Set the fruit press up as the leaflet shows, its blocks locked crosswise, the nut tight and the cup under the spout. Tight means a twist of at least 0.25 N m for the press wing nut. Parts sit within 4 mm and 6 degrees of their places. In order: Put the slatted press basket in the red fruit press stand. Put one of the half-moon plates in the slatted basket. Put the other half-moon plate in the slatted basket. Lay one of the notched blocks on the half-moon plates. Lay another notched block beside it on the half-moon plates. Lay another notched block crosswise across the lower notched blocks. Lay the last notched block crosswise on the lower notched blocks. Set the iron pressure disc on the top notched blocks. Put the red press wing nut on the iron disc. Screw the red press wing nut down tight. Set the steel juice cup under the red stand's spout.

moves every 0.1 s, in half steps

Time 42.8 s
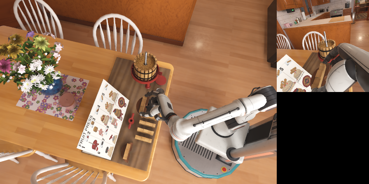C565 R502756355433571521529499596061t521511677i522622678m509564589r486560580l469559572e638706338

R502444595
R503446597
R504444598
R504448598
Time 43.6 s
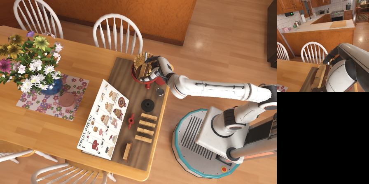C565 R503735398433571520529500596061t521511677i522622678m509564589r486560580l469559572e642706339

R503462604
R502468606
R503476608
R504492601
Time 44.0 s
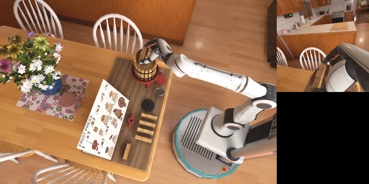C565 R503728421433571520529500596061t521511677i522622678m509564589r486560580l469559572e636707341

R505512591
R505528566502502503500
R502536533
R500528509
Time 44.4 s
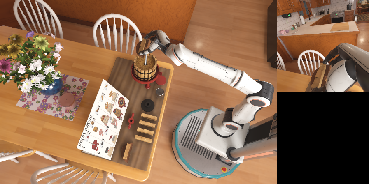C565 R504733435432571520529500596061t522511677i522622678m509564589r486560580l469559572e633707343

R500512500
hold
hold
hold
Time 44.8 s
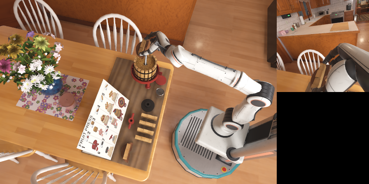C565 R504735435432570521529499596061t522511677i522622678m509564589r486560580l469559572e633707343

R500510500501500502500
R501524497502502503500
R501538497
R502548499501500502500
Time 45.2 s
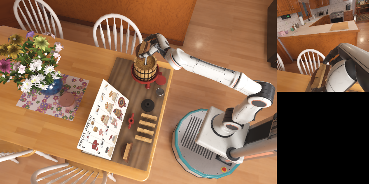C565 R504740435431569523530499595061t522511677i522622678m509564589r486560580l469559572e634707343

R503562501
R503568501
R502568499
R502564499
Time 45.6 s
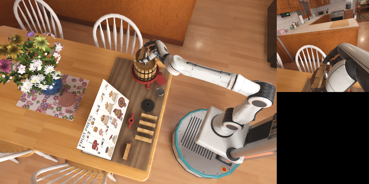C565 R504753435431569522530499595061t522511677i522622678m509564589r486560580l469559572e634707342

R502550499
R503532501
R503514501
hold
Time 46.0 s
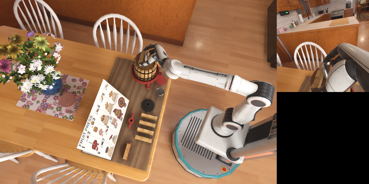C565 R504763435431569522530499595061t522511677i522622678m509564589r486560580l469559572e633707343

hold
Rt503520499i501481499r500501499
hold
hold
R502496499
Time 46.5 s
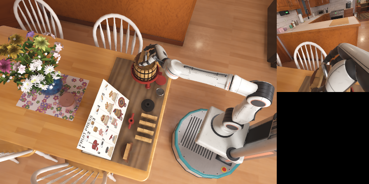C565 R504763435431569522530499595061t523511677i521622678m509564589r486561579l469559572e633707343

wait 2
R502498499
hold
R503504498500498500500
R506514499500496500500t500520499
R507522501
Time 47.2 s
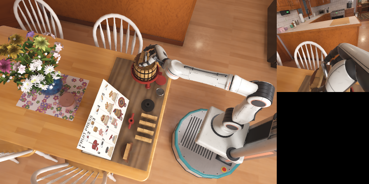C565 R504764435431569522529499596061t523511677i521622678m509564589r486561579l469559572e633707343

R504526500
R502528499
R502532499
R502526499t497518499
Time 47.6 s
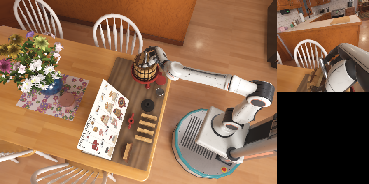C565 R504769435430569521528499596060t525513677i522624678m509564589r486561579l469559572e633707343

R501516497
R501502497
hold
hold
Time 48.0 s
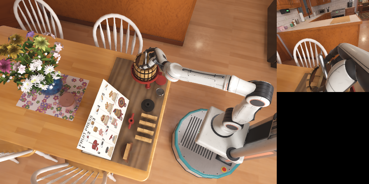C565 R504772435431569521528499596060t522513677i522624678m509564589r486561579l469559572e632707343

R501498502
R499498503
Ri501478500
hold
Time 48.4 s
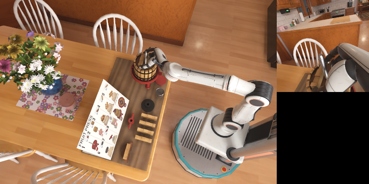C565 R503772435431569521528499596060t522512677i521624678m509564589r486561579l469559572e632707344

hold
hold
R502498499t501509500i501489500
Rt500501500i500501500
Rt500499500
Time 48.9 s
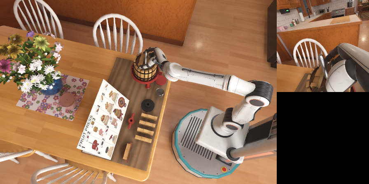C565 R504772435431569521528499596061t521511677i521624678m509564589r486561579l469559572e632707344

Rt500498500i500501500
Rt500497500i500501500
Rt500496500i500502500
Rt500491500i500505500m500499506r500500504l501498504
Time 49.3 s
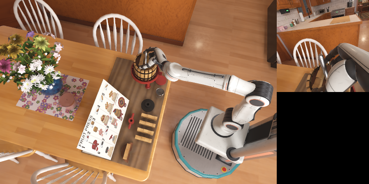C565 R504772435431569521528499596063t521511677i521627678m509564589r486561579l469559572e632707344

Rt500490500i500504500m500499508r500498505l500498504
Rt500489499i500501500m500500508r500497510l501497505
Rt500488499m500500508l501499507
Rt500496499m500499507r500500505l501499505
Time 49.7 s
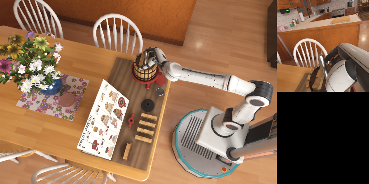C565 R503772435431569521528499596075t521501676i521630678m509563599r486558589l470556579e632707344

Rt500502500m500499506r500500503l500500505
Rt500504500r500500503
hold
Rr500499502l501500501
hold
R501500497
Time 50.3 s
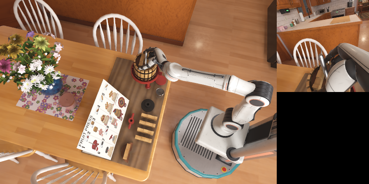C565 R503772435431569521528499596072t521503676i521630678m509562605r486557594l470556584e632707344

R500500496
R499498494
R500498496
hold
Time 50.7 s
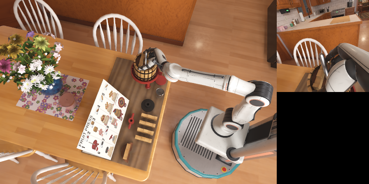C565 R503772434431569521528499596071t522503676i521630678m509562605r486557594l470556584e632707344

Ri500499500
hold
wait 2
R510484497t500497500i501503500
R520464491501498497500
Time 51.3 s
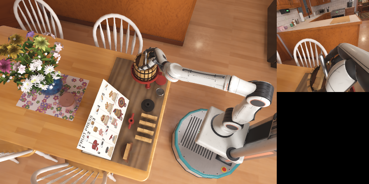C565 R504770434431569521528499596073t521502676i522631678m509562605r486557594l470556584e633707343

R534442479501492486500i500503500
R543430462500486475500
R547430440498482467500
R548438421497478463500i500499500
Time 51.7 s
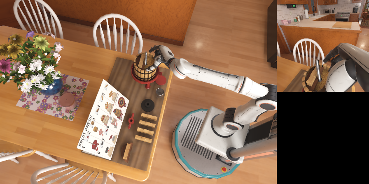C565 R514756423444581515517494598075t522501676i521633678m509562605r486557594l470556584e642706339

R542450410495474462500
R535460407493472463500
R528468407493470463500
R522474408491468464500
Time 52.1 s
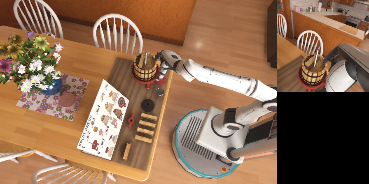C565 R522749403466594503495495600075t522501676i521632678m509562605r486557594l470556584e648707337

R514482410489466467500
R509486410487464468500
R506492412488464470500
R501496415489464472500
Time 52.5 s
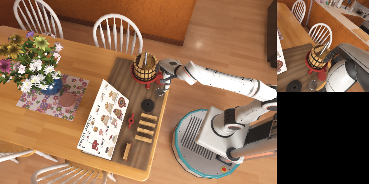C565 R526746383488599491470505595075t522501676i521632678m509562605r486557594l470556584e647707338

R495500418487462473500
R491504418486460476500
R488508422486460478500
R486508425486460478500
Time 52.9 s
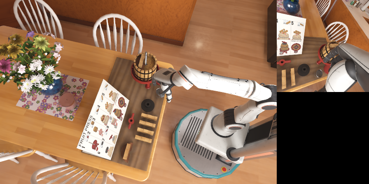C565 R525747367507598483449518584075t522501676i521632678m509562605r486557594l470556584e640706339

R480512427485460481500
R476516429484460484500
R477518430485458485500
R475518434484458488500
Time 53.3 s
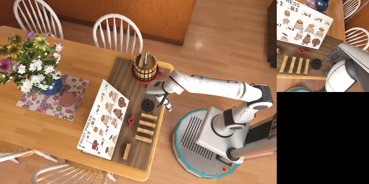C565 R521750349528594480428535560075t522501676i521632678m509562605r486557594l470556584e630707340

R470520434485460490500
R468524438483458491500
R466526439484458493500
R465528442484458495500
